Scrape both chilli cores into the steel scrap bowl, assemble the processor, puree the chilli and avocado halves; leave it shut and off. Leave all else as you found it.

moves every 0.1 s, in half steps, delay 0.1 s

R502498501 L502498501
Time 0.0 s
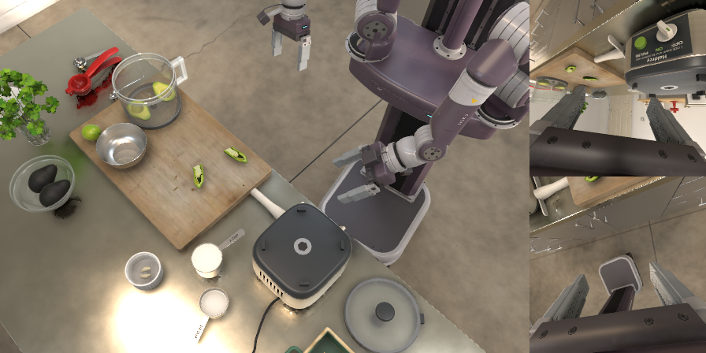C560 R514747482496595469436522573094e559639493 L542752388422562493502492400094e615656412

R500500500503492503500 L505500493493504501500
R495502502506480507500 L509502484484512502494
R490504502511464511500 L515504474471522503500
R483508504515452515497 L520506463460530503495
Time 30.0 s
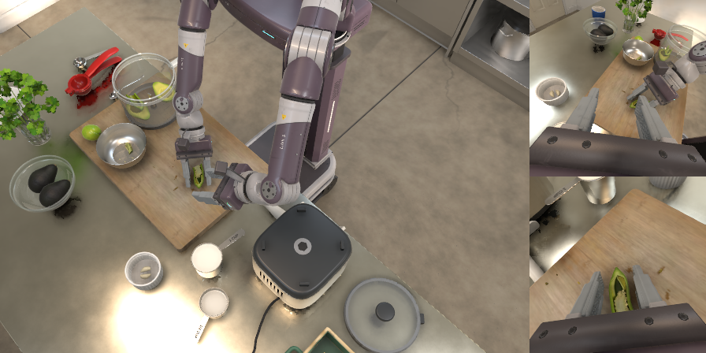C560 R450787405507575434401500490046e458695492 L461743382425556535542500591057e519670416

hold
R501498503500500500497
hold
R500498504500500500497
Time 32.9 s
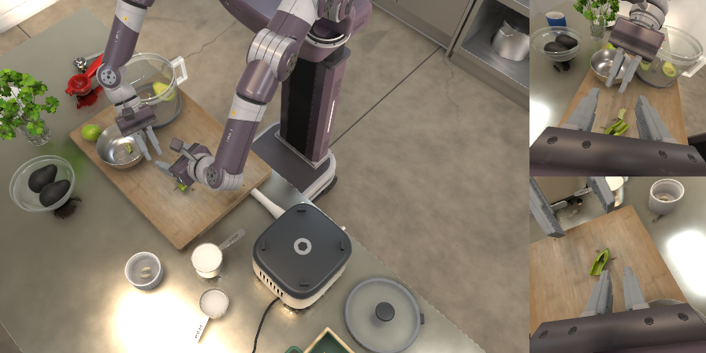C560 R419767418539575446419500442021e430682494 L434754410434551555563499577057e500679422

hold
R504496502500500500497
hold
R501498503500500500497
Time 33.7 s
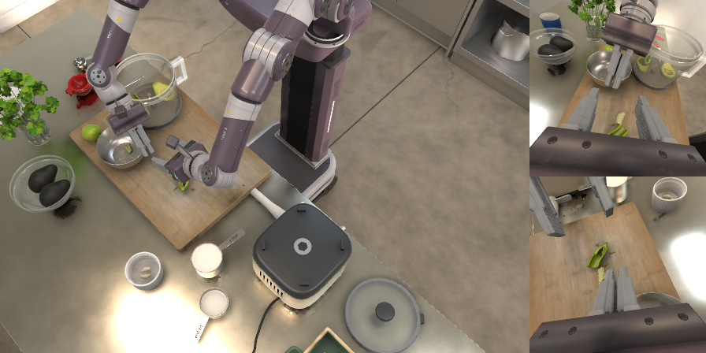C560 R418767419540575447420500441007e429683494 L434754411434551555564500577057e500679423

hold
R505502504502500501521 L505496498
R517514505508502506500 L515490485498496499500
R534528506516506513540 L531484467498490499500
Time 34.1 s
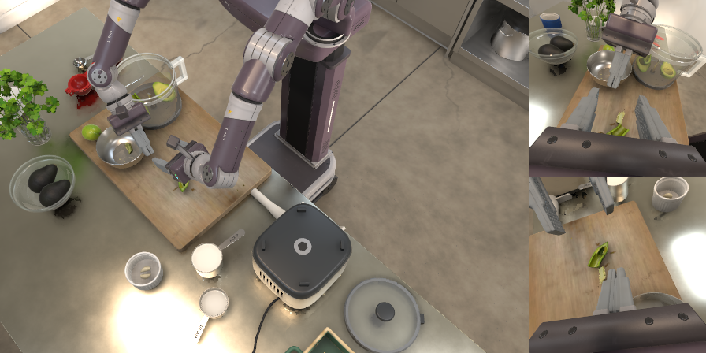C560 R419768419539576448419500441017e429683494 L434754410434551555564500577057e500679422

R551540508525508519531 L547476450499486497500
R558546511529508519500 L559470438499484497500
R548538509525506517500 L567466433497482497500
R533528509518504514500 L570468432497482497500
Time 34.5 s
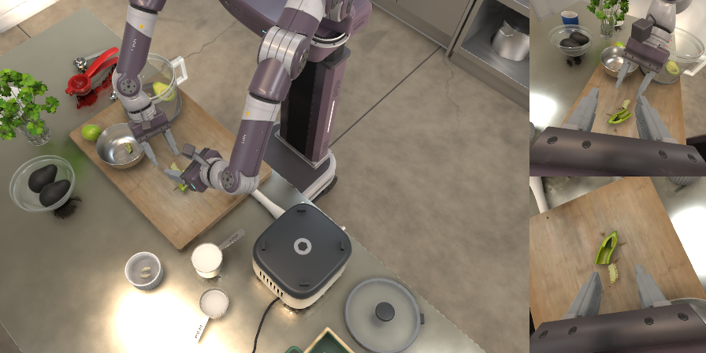C560 R429777420526588461416500445052e437680490 L445749398429552547555500584057e507675420

R515512506 L564468436497484497500
L555470445497486497500
L545476460497488497500
R500498504 L532484476499492497500
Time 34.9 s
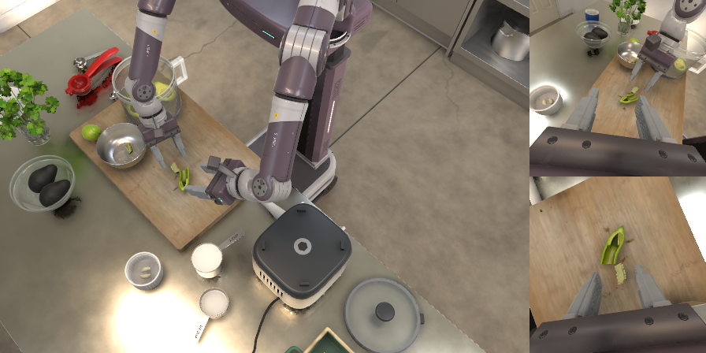C560 R432779420522591465416499446052e441679487 L458743385425555537545500589057e517670417

L515492489
hold
hold
hold
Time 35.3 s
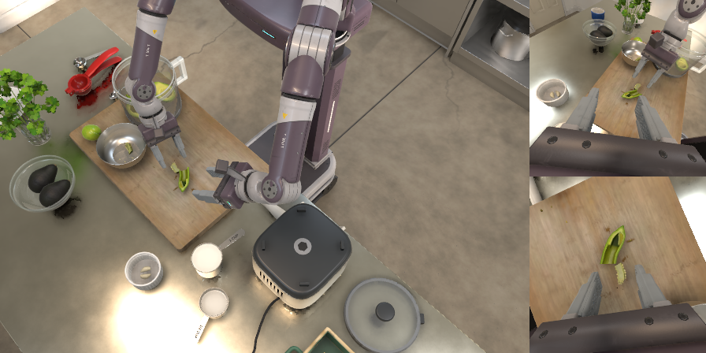C560 R432779421522591465416499446052e441679487 L461742382425556535543500591057e520669416

hold
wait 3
R498498504 L500498504
R498500506 L500498506
hold
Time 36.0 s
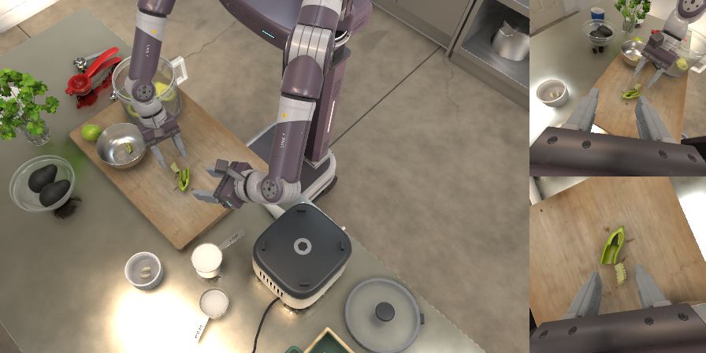C560 R432779421522591465416499446052e441679487 L461742382425556535543500590057e520669416

R500498504
hold
R501498503500502500497
R503508499500502500496
R504524495500504500500
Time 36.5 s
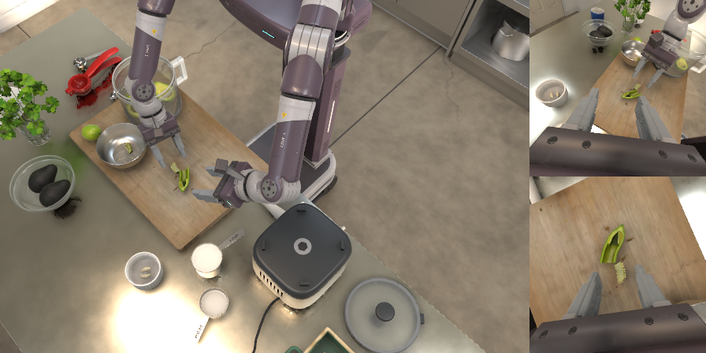C560 R432780421522591465415499447049e441679487 L461742382425556535543500590057e519669416

R504530495500506500497
R503526499500504500500
R502520501500502500497
R501518503
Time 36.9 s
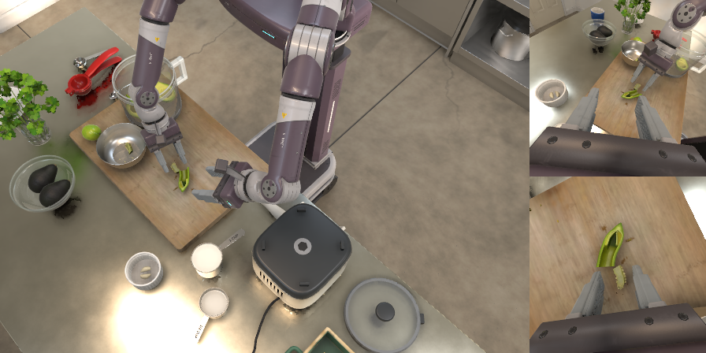C560 R433786420521591465414500449042e442685485 L461742382425556535543500590057e519669416

R501512503500500500497
hold
hold
R500498504498500499497
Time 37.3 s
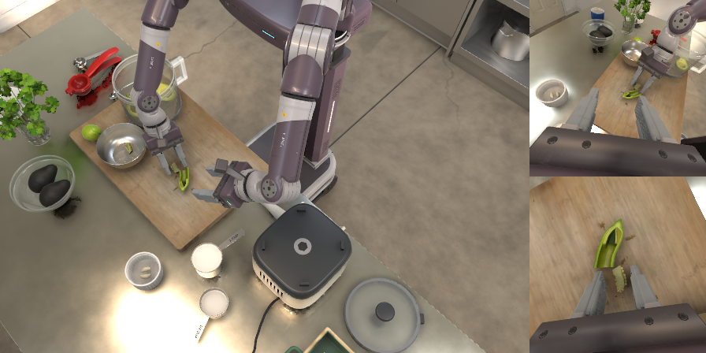C560 R433788419521591465414500449039e442687485 L461742382425556535543500590057e519669416

hold
R498498504500500500497
hold
R501498503500500500497
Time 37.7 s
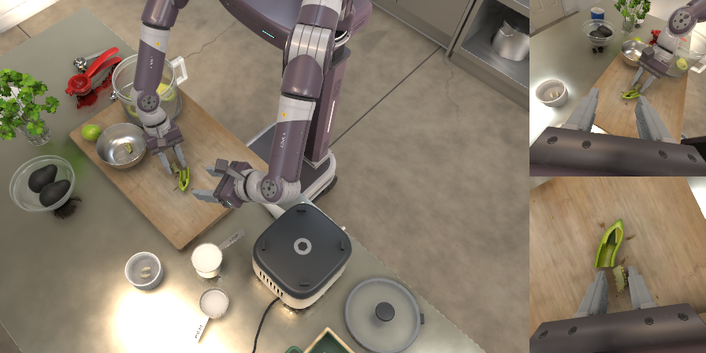C560 R433788419521591465414500449033e441687485 L461742383425556535543500590057e519669416

hold
R501498503499500502497
hold
R500498504500500500497
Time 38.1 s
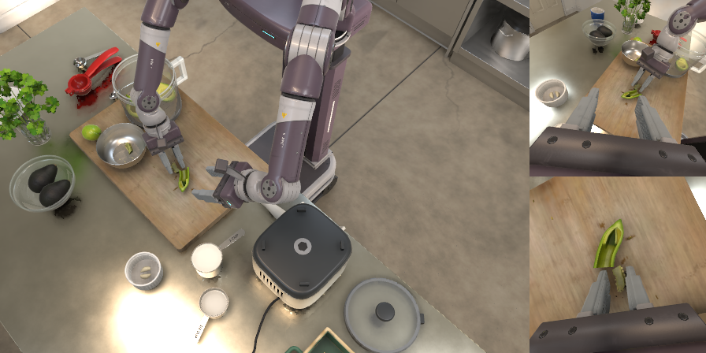C560 R433788419520591465414500449027e442687485 L461742382425556535543500590057e519669416

hold
R500498504500500500497
hold
R501498503500500500497
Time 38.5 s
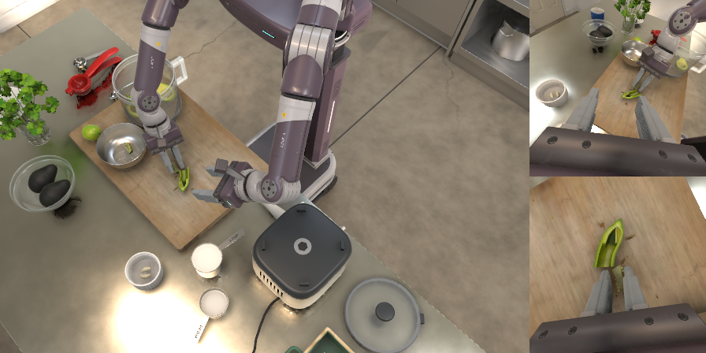C560 R433788420520591465414500449021e442687485 L461742382425556535543500590057e519669416

hold
R499498502498500499497
hold
R500498504500500500497
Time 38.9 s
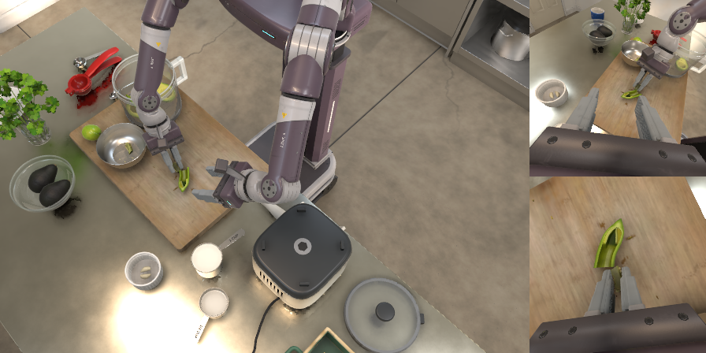C560 R433788419521591465414500449015e442687485 L461742382425556535543500590057e519669416

hold
hold
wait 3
R499472502
R497446503498498499500
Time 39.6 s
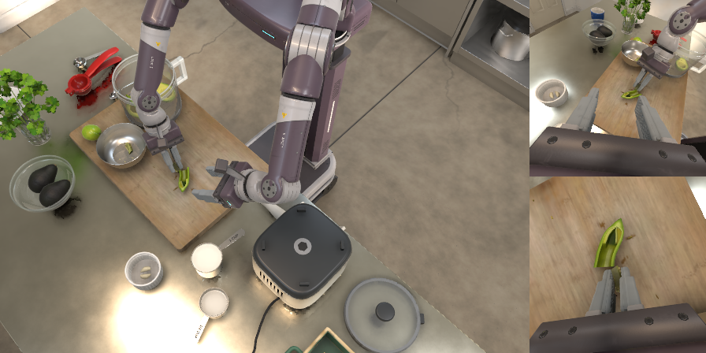C560 R433788420520591465414500449013e442687485 L461742382425556535543500590057e519669416

R482430506496494498500
R465426511495490496500 L500496504
R441424517492488492500
R422428521490484492500
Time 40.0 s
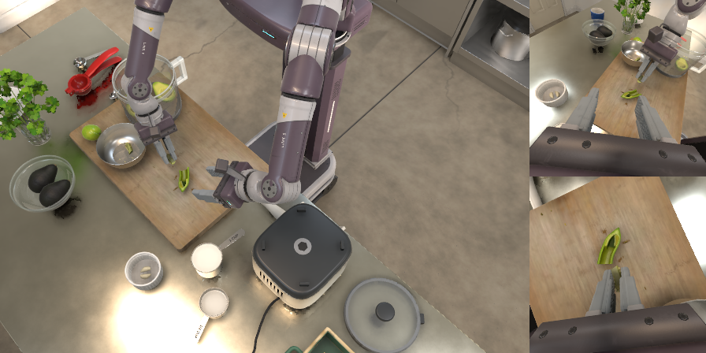C560 R429775420523590464416500446013e439677488 L461742382425555535543500590057e519669416

R408440529490482492500
R404458533489480491500
R405484534489480491500
R417512533489482491500
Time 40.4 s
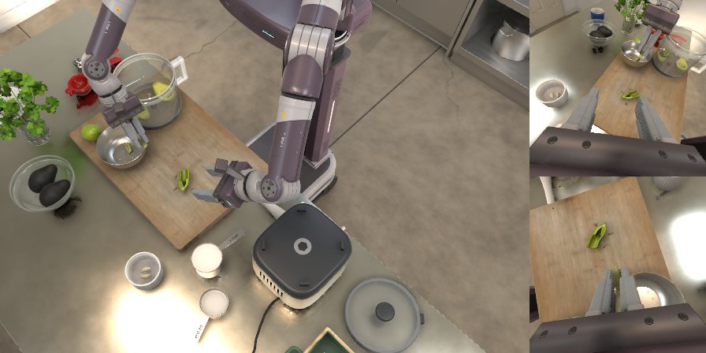C560 R411763426533586461423500436013e427675494 L461742383425556535543500590057e519669416

R444538524492488494500
R475552513496494498500
R493556506
R501550503497500501520 L503498503500498500500
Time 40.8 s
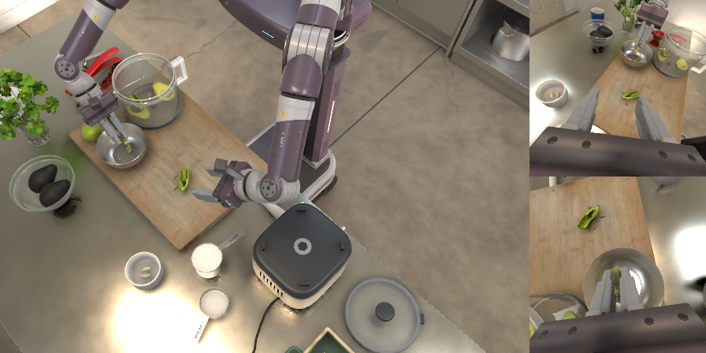C560 R398770431541582460430500429013e418689496 L461742383425556535543500591057e520669416

R503530503 L501498503
R501510503
hold
hold
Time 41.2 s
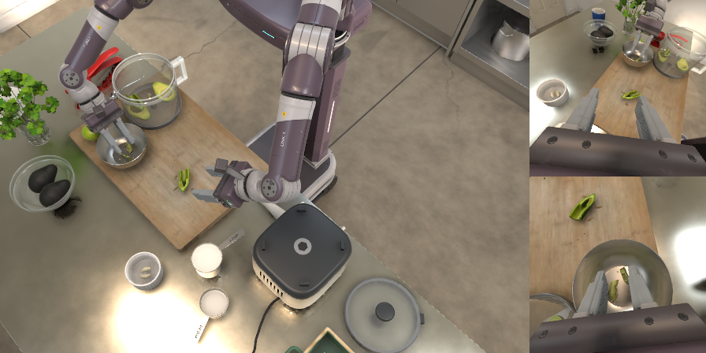C560 R398777431541582459430500428033e417695496 L461742382424556535542500591057e520669416

hold
R501466503
R504436500500502500504
R522430490500512500500
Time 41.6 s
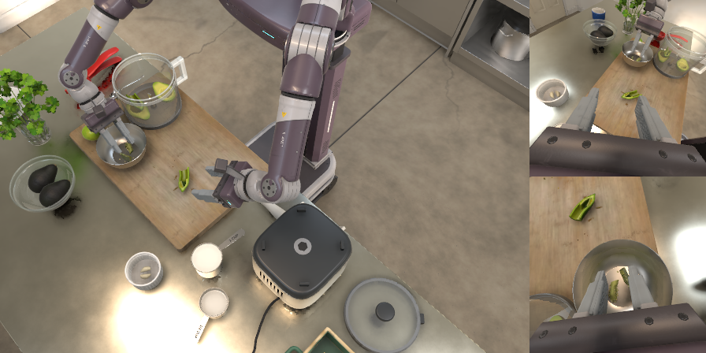C560 R398775431541582459430499429033e417693496 L461742382425556535542500591057e520669416

R546448474499522497508
R573478455495536496500
R594506442494546498509e570470484
R605522440494550498500e584486481
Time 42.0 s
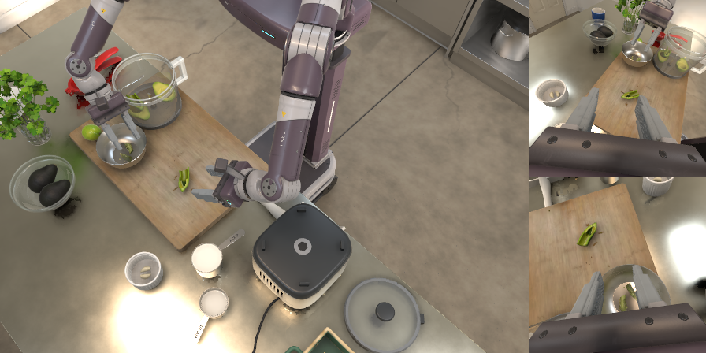C560 R407765424535580452420499441045e424679495 L461742383425556535542500591057e520669416

R606528443493552497500e586502482
R598540452493552497500
R585550462494548498500
R565550475494540498500
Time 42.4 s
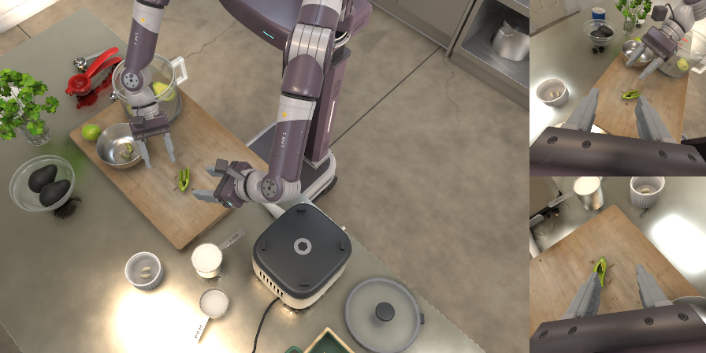C560 R429771411515577438403499474054e443679492 L461742382424556535542500591057e520669417

R543546485496530498503
R522526494
R507508499498504499500
hold
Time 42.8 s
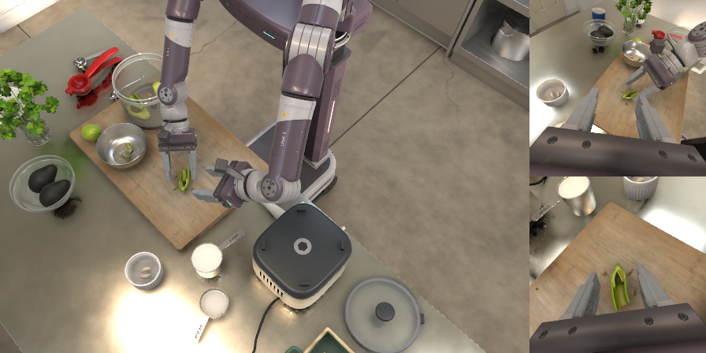C560 R439780406502576435400499496057e453688492 L461742382424556535542500591057e519669417

hold
hold
hold
hold
R502514494498502499497
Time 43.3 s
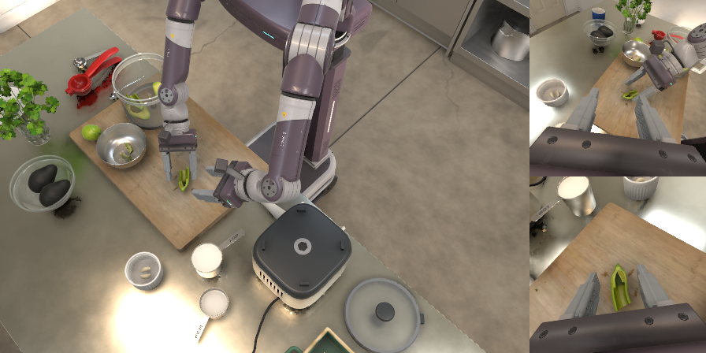C560 R439781406502576435400500496057e453688492 L461742382424556535542500591057e520669417

R504528486498504499496
R504532491
R503524499500502500497
R500514504
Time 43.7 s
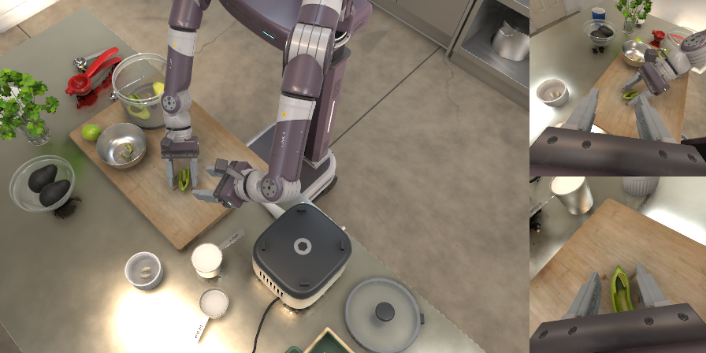C560 R440786404501575434400500498050e453694490 L461742382424556535542500591057e520669417

R500502504500500500497
hold
R499498502500500500497
hold
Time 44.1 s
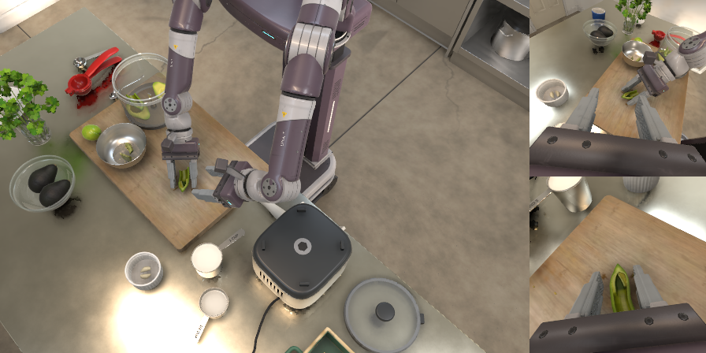C560 R440787404501575434400500498044e453695490 L461742383424556535542500591057e520669417

R500498504500500500497
R500498504
R501498503499500502497
hold
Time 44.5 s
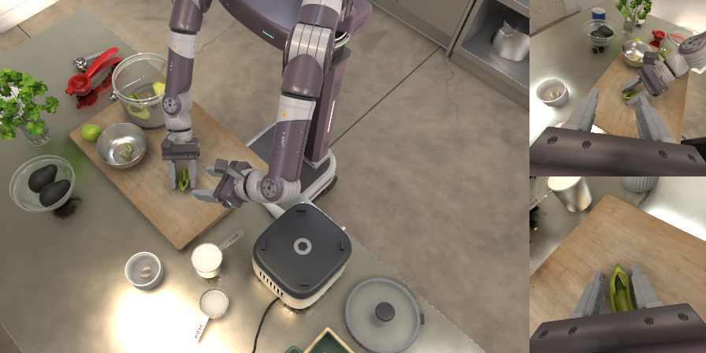C560 R440787404501576434400500498038e453695490 L461742382424556535542500591057e520669417

R498498504498500499497
R498498504
R500498504500500500497
R501498503
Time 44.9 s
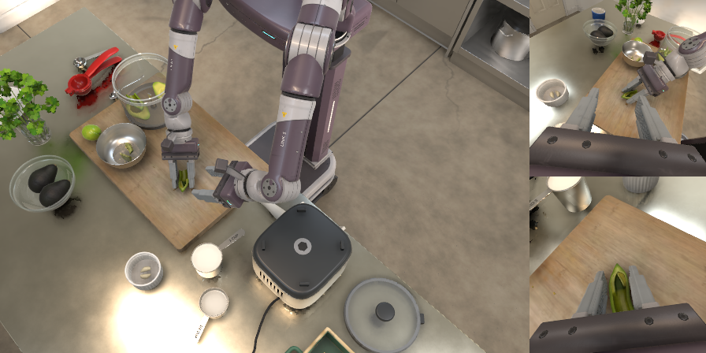C560 R439787404501575434400500498032e453696490 L461742382424556535542500591057e520669417

R501498503500500500497
hold
R500498504500500500497
hold
